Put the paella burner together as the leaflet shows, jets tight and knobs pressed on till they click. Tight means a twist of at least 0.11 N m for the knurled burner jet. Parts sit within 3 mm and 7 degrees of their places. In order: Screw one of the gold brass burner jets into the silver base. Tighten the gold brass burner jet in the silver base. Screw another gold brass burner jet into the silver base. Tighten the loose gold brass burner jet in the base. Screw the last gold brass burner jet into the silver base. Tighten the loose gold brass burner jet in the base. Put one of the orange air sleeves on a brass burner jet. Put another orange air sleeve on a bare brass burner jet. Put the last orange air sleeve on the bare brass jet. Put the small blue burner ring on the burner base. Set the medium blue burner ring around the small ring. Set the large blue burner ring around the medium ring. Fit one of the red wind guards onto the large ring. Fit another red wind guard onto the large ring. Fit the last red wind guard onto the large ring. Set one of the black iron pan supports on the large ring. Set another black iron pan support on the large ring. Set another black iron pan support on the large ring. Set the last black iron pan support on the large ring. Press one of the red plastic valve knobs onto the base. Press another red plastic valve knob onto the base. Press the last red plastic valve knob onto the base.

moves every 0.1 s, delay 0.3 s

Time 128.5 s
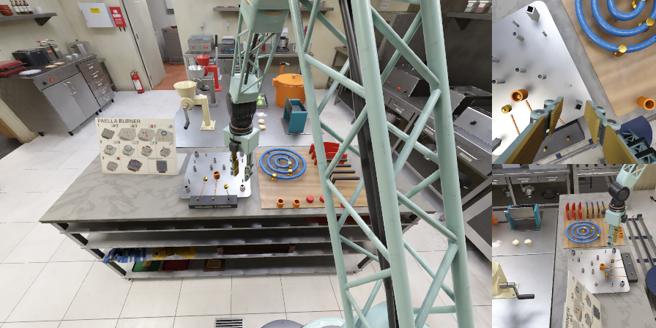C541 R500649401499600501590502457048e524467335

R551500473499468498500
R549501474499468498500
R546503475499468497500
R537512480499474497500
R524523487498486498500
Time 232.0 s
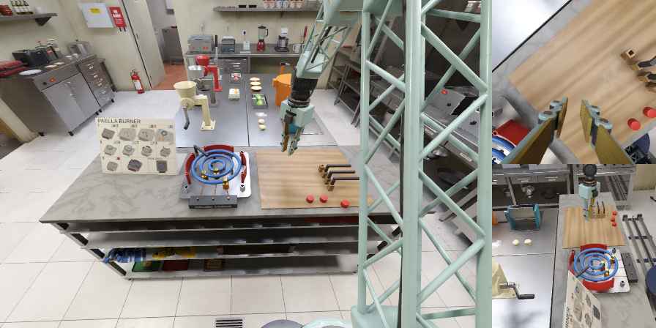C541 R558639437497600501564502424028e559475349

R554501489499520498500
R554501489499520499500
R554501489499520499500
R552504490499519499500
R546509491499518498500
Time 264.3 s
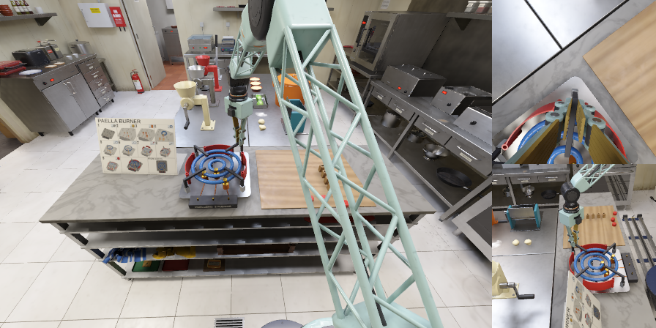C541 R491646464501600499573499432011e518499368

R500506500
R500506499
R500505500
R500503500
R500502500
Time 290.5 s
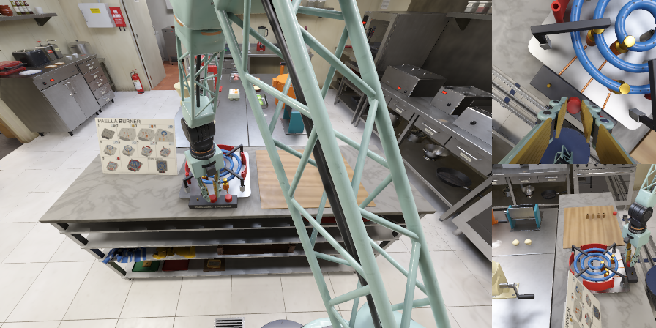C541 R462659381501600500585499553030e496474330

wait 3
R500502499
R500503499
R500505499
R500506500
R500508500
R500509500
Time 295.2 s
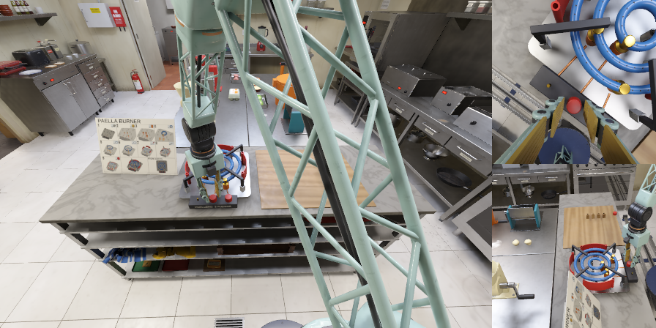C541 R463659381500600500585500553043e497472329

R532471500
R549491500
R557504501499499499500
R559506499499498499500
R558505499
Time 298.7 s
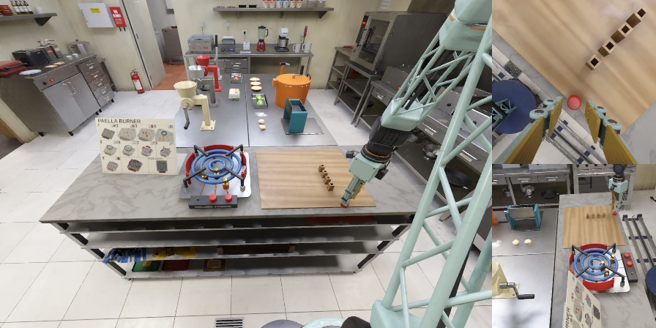C541 R615662381500600501579500561049e594470335

R500511499
R500506500
hold
hold
R500500500500499500460
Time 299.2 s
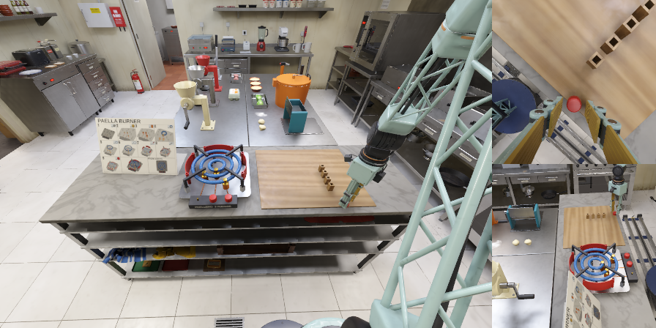C541 R615667381500600500579500561049e596474339

R500500500500499500460
R500500500500500500460
R500500499500500500460
R500500500
hold
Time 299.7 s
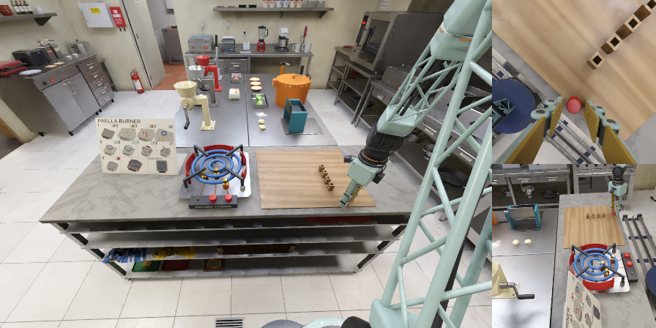C541 R615668381500600500578500562034e596474339

hold
hold
R497488500
R492478500
R475474499
R458480500
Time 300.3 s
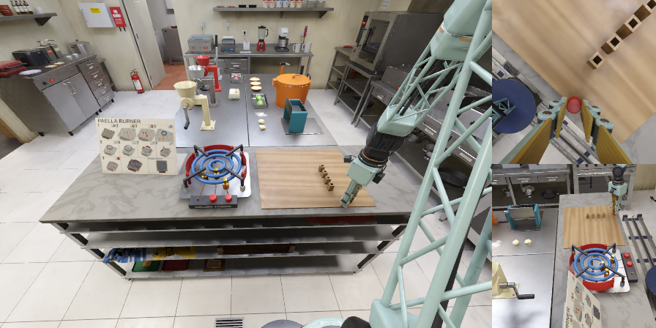C541 R615668381500600499578500562030e595474338

R445487500
R443490500
R443493501
R443493500
R442493500
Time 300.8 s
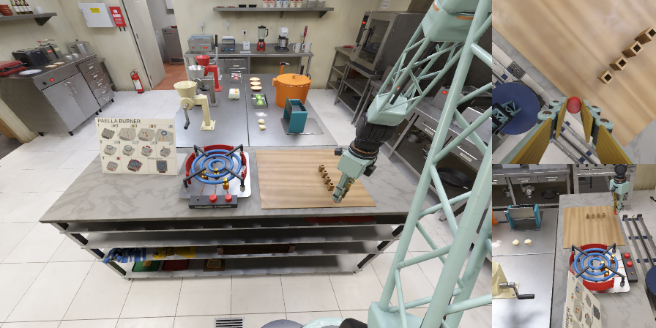C541 R597657381502600500579498562030e578465333

R442493499
R443493499
R443493500
R443493500
R442493500
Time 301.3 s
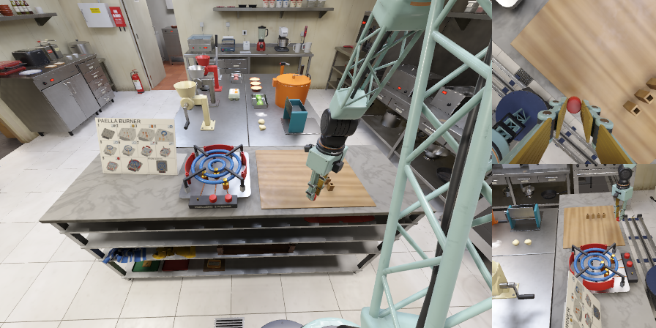C541 R568653381503600500579498562030e559462330

R443493501
R443493501
R443493500
R442493500
R442494500
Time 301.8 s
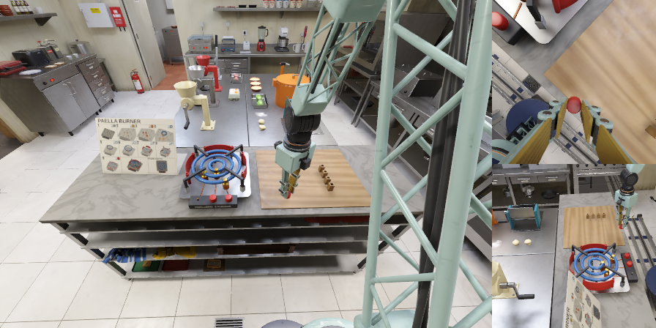C541 R539650380503600500578498562030e542460327

R442493500
R442493500
R442493500
R442494500
R442494500
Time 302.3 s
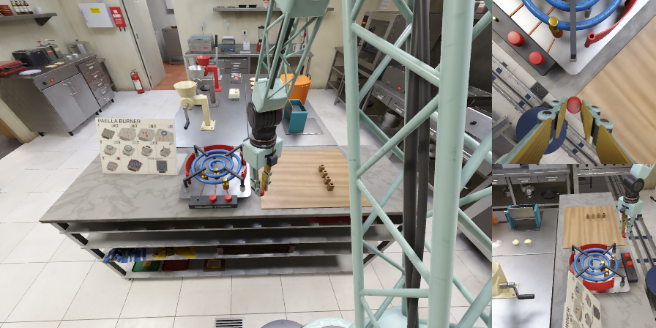C541 R510646380503600500578498562030e526460323

R443493500
R443493501
R442493501
R441493501
R442493500
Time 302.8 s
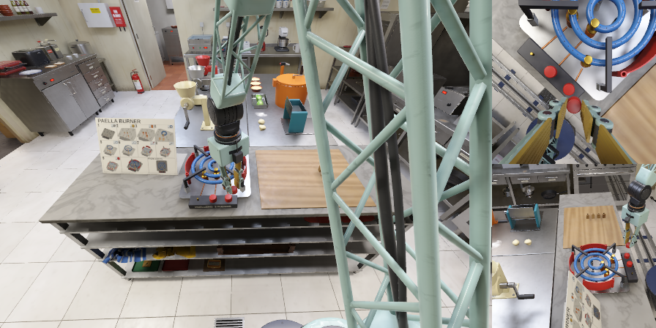C541 R481642380502600500578498562030e511462319

R444495500
R453506501
R465518501
R481529501
R492533500
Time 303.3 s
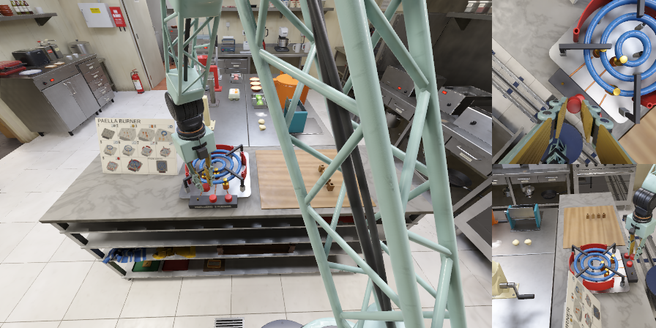C541 R452639380502600500578498562030e496466318

R499530500
R501522500
R501511500
hold
hold
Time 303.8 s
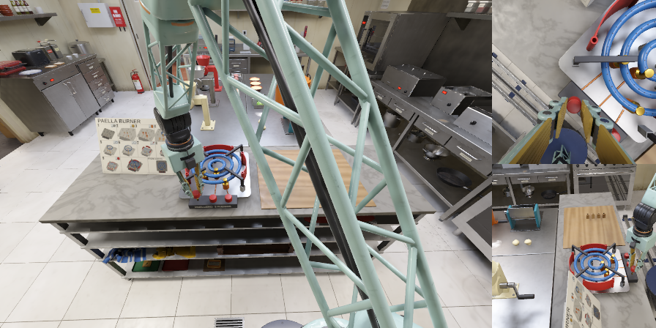C541 R445653380501600499578500562030e489474325

hold
R500501501
R499501502500501500500
R499503502
R499504501
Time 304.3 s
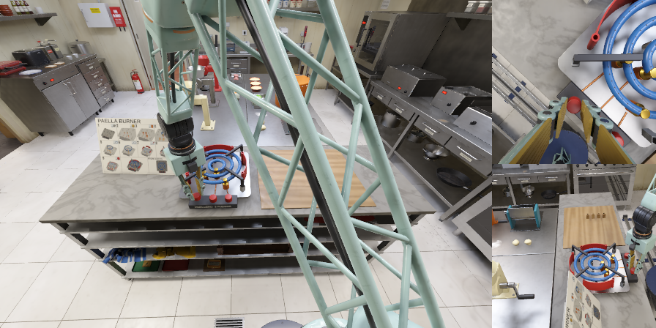C541 R445654380500600500578500562030e489474326

R500506501501500500500
R500506500
R500506500
R500500500
hold
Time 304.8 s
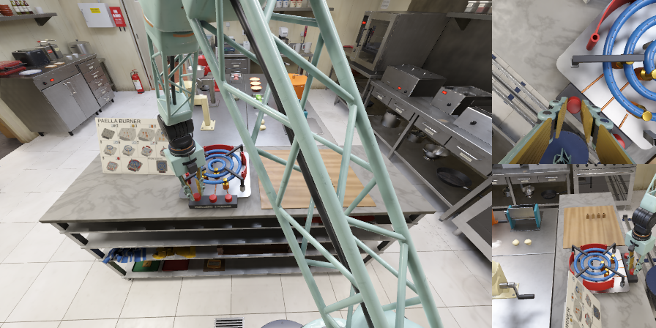C541 R445656380500600500579500561030e488476327

hold
hold
hold
hold
R499495500
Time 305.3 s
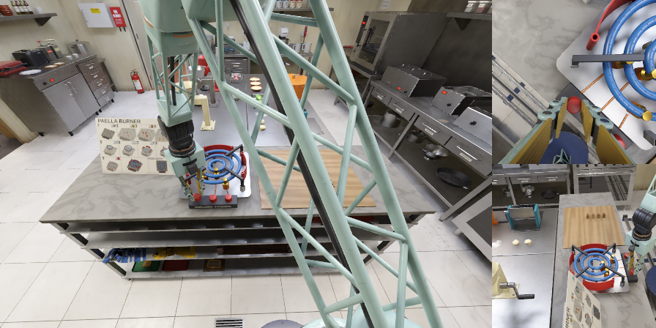C541 R445657380500600500579500561030e488475327

R499492500
R500493500
R500498500
hold
hold
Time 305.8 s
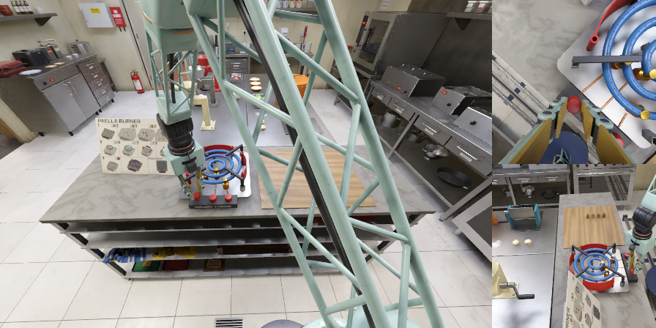C541 R445654380500600501579500561030e489474326

R501501500
R502502499
R502504499499500500500
R501505499
R500506500
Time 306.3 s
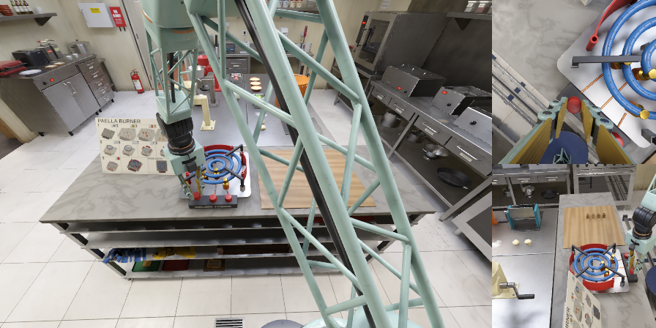C541 R445654380500600500579500561030e489474326

R500506500
R500506500
R500500500
hold
hold
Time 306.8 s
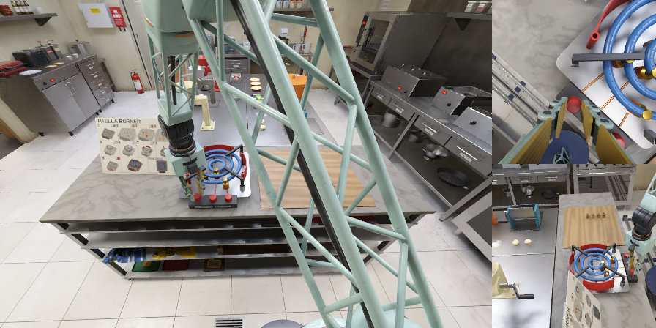C541 R445656380500600500579500561030e488475327

hold
hold
hold
R500496500
R500493500
hold
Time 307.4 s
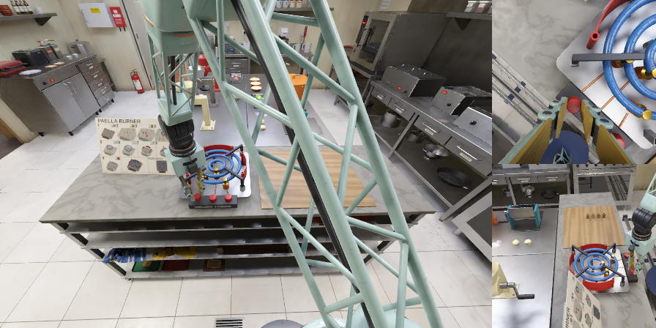C541 R445656380500600499579500561030e488475327

hold
hold
hold
hold
R499501501501499500500
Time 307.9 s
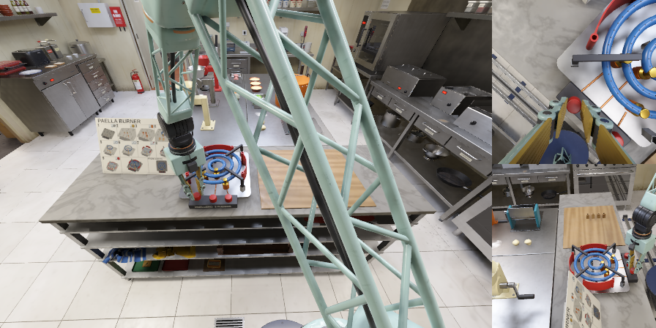C541 R445654380500600499579500561030e489474326

R499502501
R499504501
R500505500
R500506500
R500506500
R500506500
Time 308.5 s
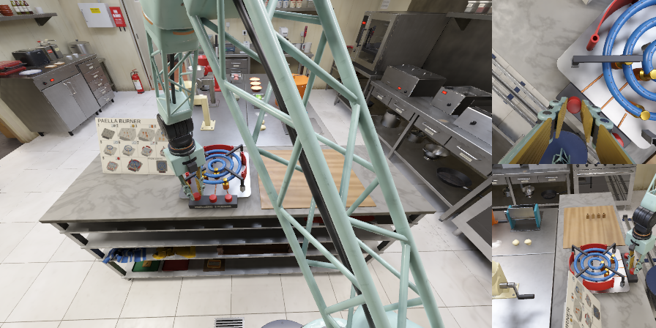C541 R445656380500600500578500562030e488475327

R500505500
R500504500
R500504500
R500503500
R500503500
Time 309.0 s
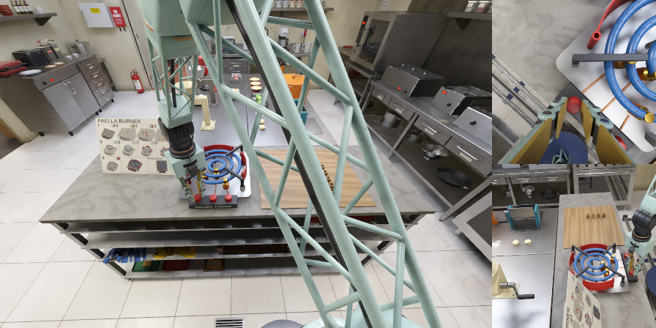C541 R445658380500600500578500562030e487477328

R500500500
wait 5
R500501500
R500502500
R500504500
R500505500
R500507500
R500508500
R500509500
R500511500
R500512500
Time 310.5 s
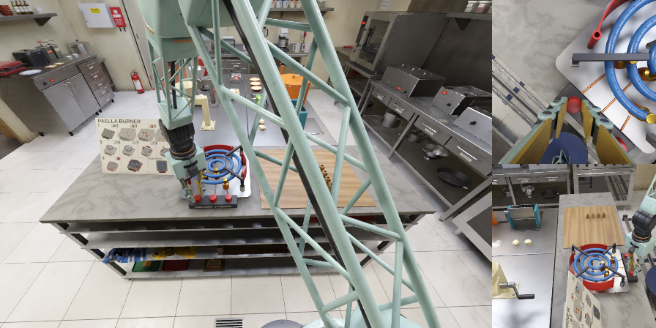C541 R445659380500600500578500562030e486477329

R499513500
R499501501
hold
hold
R499501500
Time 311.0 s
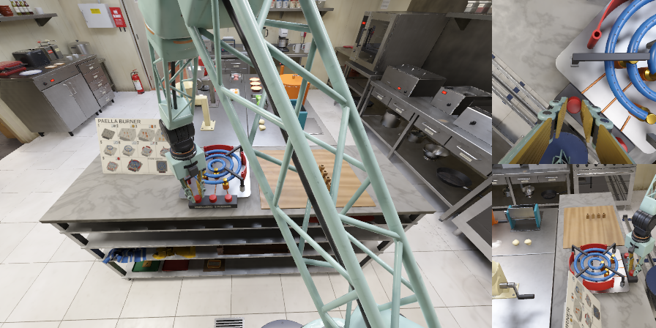C541 R445659380500600500578500562030e487477328

hold
hold
R499499500
R499498500
hold
hold
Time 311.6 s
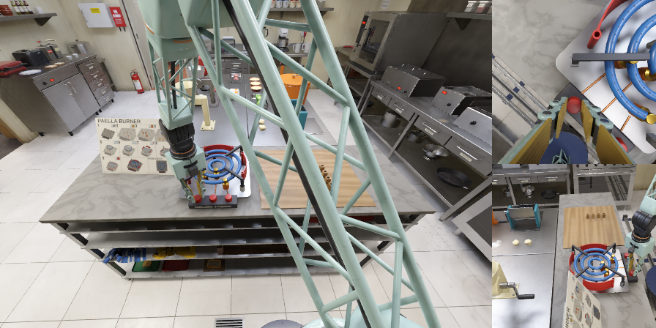C541 R445659380500600500578500562030e487477328

hold
R499496500
R499495500
hold
hold
hold
R500500500
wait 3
R500500500500500500514
hold
hold
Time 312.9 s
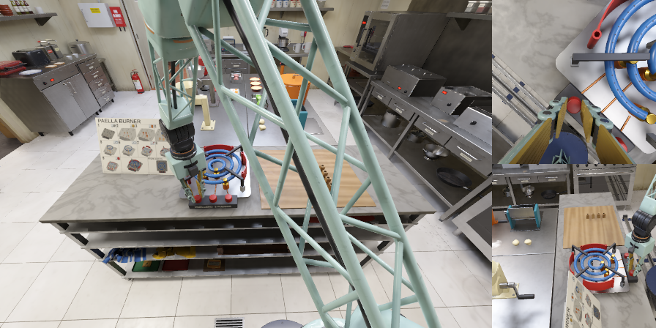C541 R445659380500600500578500562030e487477328

hold
hold
hold
R500494500
R499481499
R499466499
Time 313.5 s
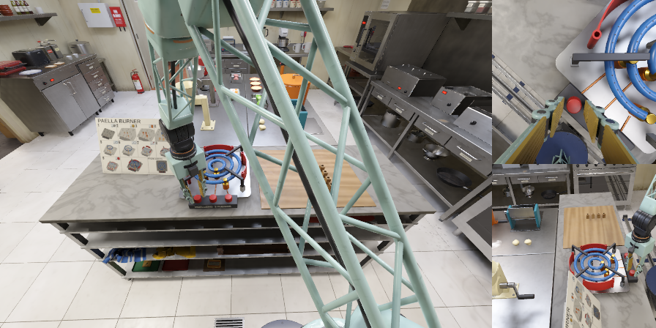C541 R445659380500600500578500562044e487477328

R499453497
R499446495
R498443493
R497445492
R497449493
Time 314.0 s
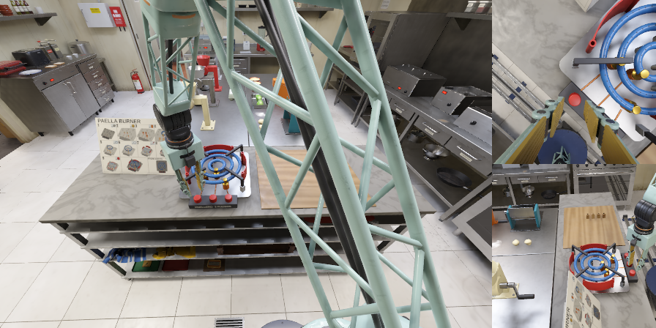C541 R445641379500600501578500562044e494468318

R497456493
R498468495
R499481497
R500492499
hold
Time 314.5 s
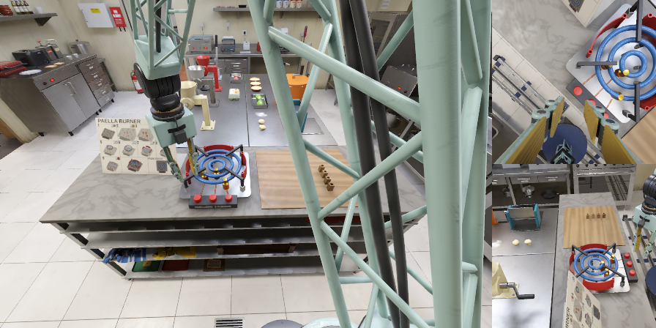C541 R444617376500600501579499562044e503458305

hold
hold
hold
hold
hold
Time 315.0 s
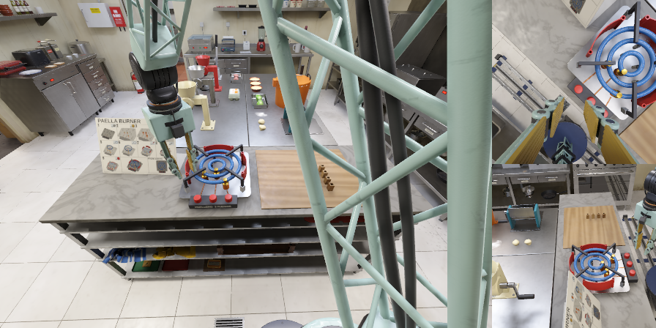C541 R444615375500600500578500562044e503457305

hold
hold
hold
hold
hold
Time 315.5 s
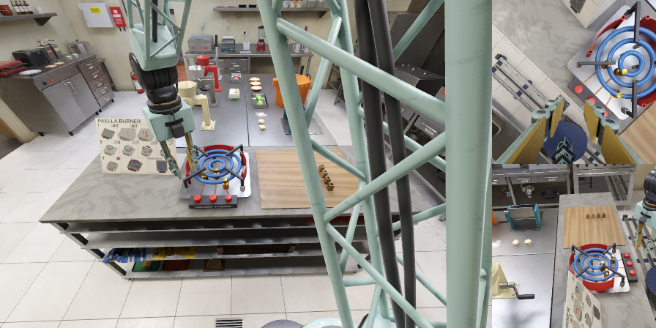C541 R444615375500600500578500562044e503457305

hold
hold
hold
hold
hold
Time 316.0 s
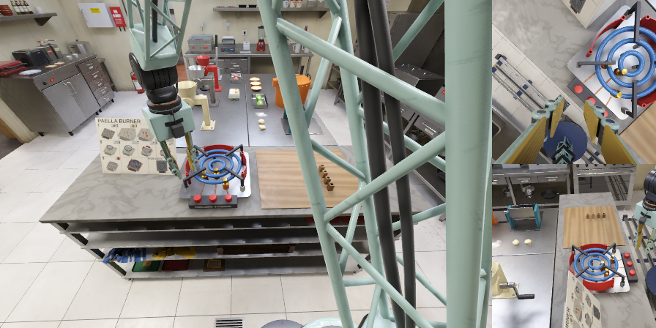C541 R444615375500600500578500562044e503457305

done
